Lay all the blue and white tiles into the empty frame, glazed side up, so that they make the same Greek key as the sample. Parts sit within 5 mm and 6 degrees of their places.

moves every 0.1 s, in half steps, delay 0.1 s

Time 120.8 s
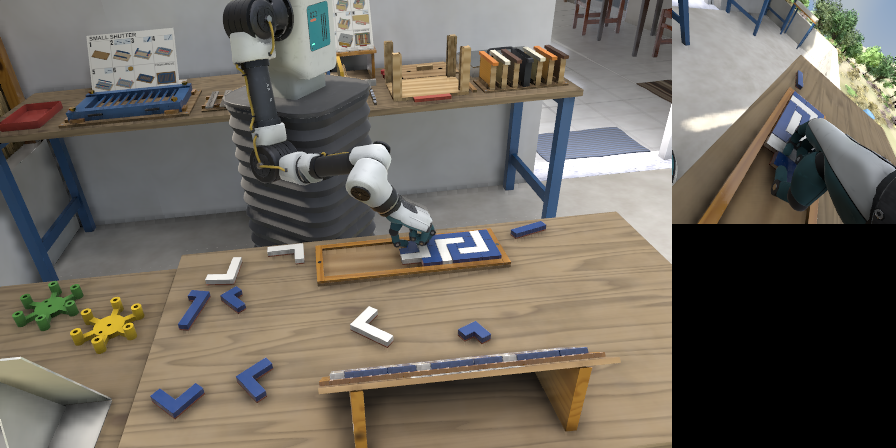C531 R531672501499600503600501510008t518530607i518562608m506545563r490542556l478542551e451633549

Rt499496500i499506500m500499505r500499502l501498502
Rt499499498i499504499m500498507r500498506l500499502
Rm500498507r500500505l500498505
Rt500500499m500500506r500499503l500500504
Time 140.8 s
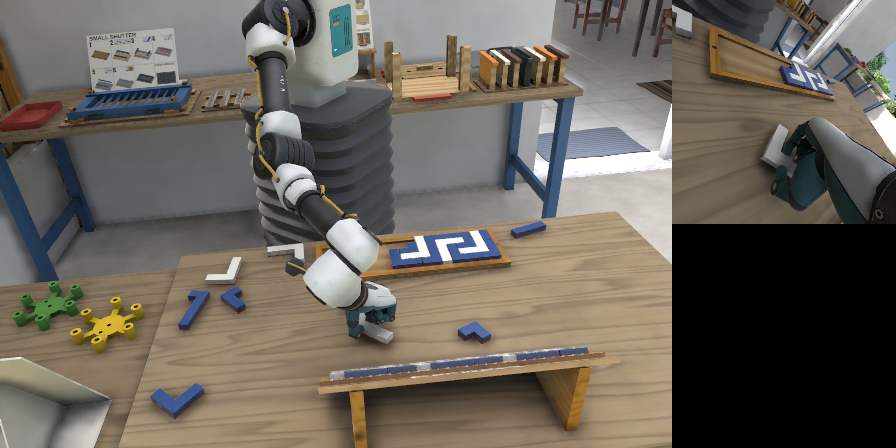C531 R501674437500600500562500579008t518530606i518562608m507544570r490540563l479539556e465605487

R506466536500514500500t501512494i502488494m500500497r500500497l500500498
R508472552500520500500
R514480567500526500500m500500497r499501497l500501498
R518490581500532500500
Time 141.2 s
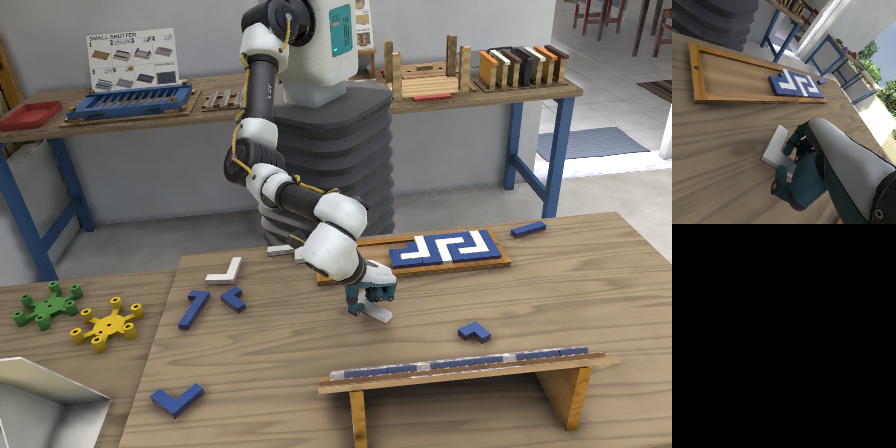C531 R502666443500600500569501572008t518530607i518562608m507544567r491540559l479540553e449609491

R521494592501536498500
R524496605501542498500m500501498r500501498l500501499
R526498617500546500500
R528500624500548497500
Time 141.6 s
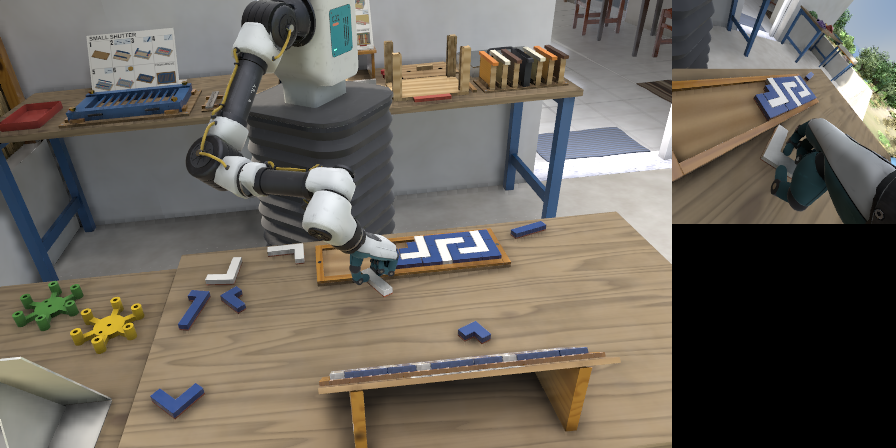C531 R506664462499600500586501551008t518530607i518562608m507544564r490541557l479541552e428609500

R528502621500546497500
R526506611501542498500
R523508590501536498500
R515514560500526500500
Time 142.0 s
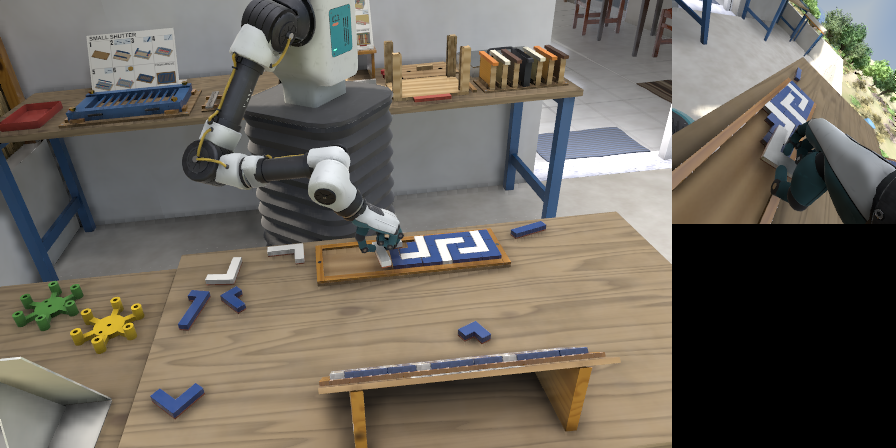C531 R511665488500600500598500520008t518530607i518562608m507545563r490542556l478541551e419618520

R508518533499516502500
R505514515
hold
hold
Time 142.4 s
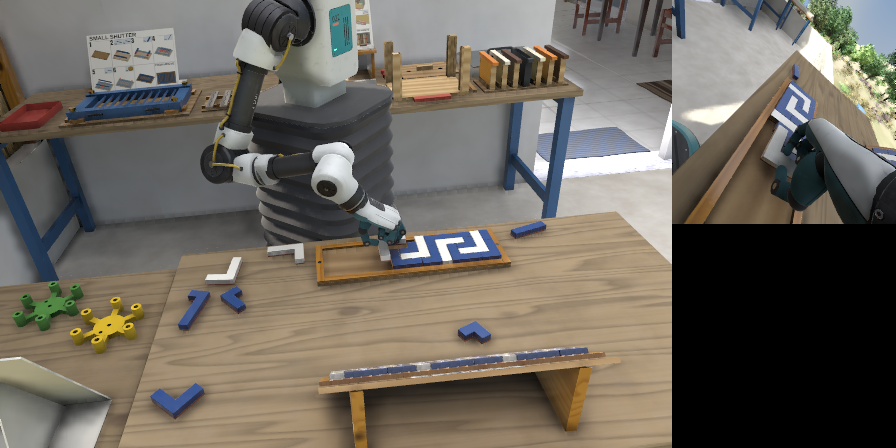C531 R514667497500600500600500506008t518530607i518562608m507545563r490542556l478541551e424626537

hold
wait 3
R502504501
hold
hold
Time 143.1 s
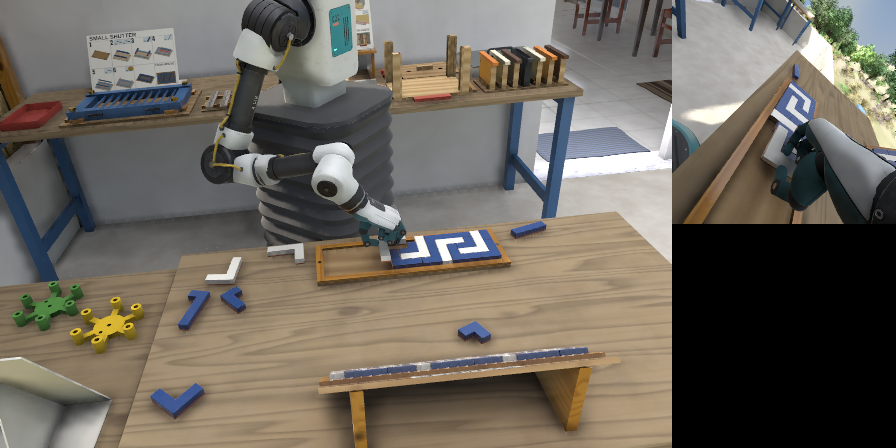C531 R514668497500600500600500507008t518530607i518562608m507545563r490542556l478541551e424627537

hold
R503502500504498501500
R503502500510496501500
R501506498510496501500
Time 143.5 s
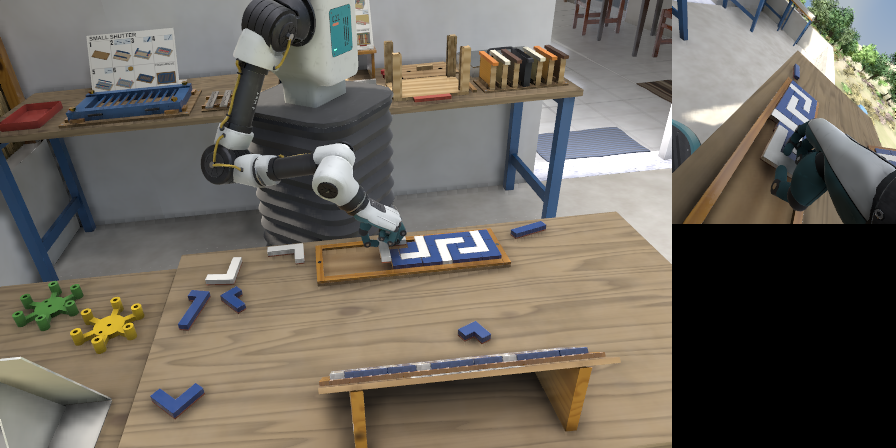C531 R514668497499600501600500507008t518530607i518562608m507545563r490542556l478541551e424627536

R501510498
R502510501
R503510503
R502512501
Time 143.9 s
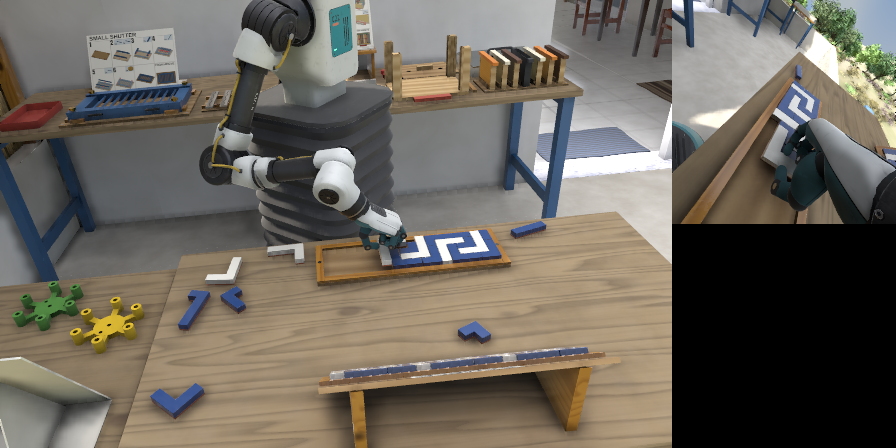C531 R514670496499600505600500509008t518530607i518562608m507545563r490542556l478541551e424626533

R502512501
R503510500
R505506497
hold
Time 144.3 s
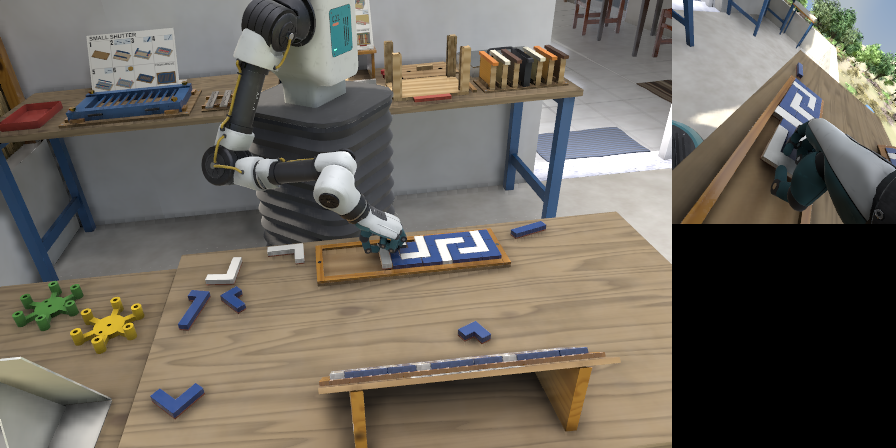C531 R514672496499600505600500509008t518530607i518562608m507545563r490542556l478541551e425627534

hold
hold
R502502501t500507497i501492496r500501500
Rt500502499i500498499r500501500
Rt500498500i500502500r500499500
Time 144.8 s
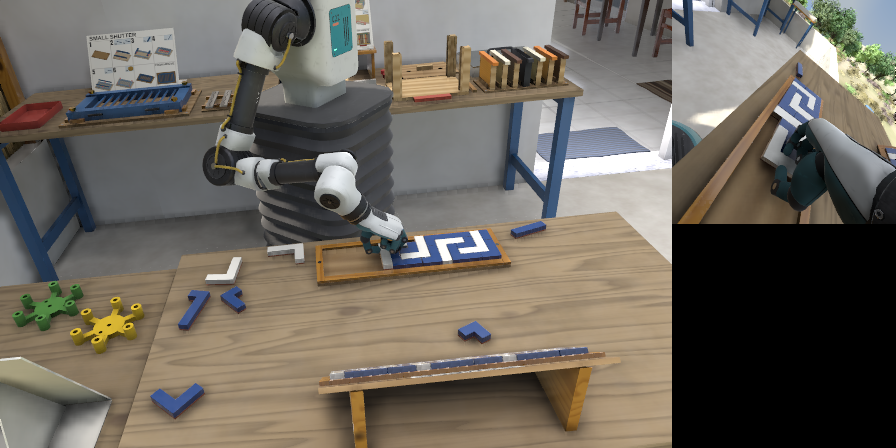C531 R514672496499600505600500509008t518530607i518562608m507545563r490542556l478541551e426627534

Rt500496501i500504500r500499500
Rt500493501i500507500m500500501r500499501l500500501
Rt499497500i499505500m500499505r500499502
Rt499499499m500498507r500499506l501498505
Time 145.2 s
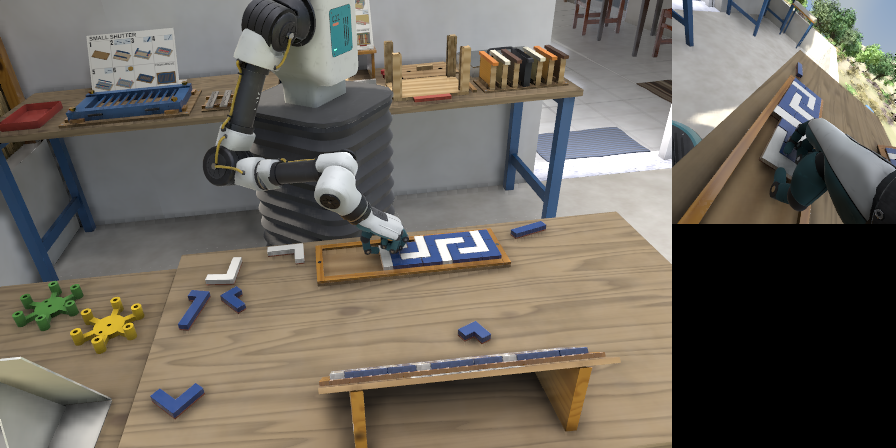C531 R514672496499600505600500509012t518527607i518565608m507545563r490541556l478541551e426627534

Rm500499507r500499504l500499503
R502498501m500500506r500500503l501498504
R502490501i500500499r500500502l501499503
R502484501r500500502
